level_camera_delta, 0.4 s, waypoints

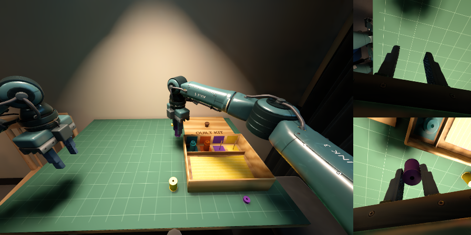R 5 333 444, 0 100 0, 53 -1 -85, 29. L -340 293 249, 0 100 -1, -3 1 100, 44. Base. Head -1 31. Camera 1259, 0 52 86, 100 0 0

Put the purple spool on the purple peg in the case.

R661494491500465500496 L500500500 B500500500
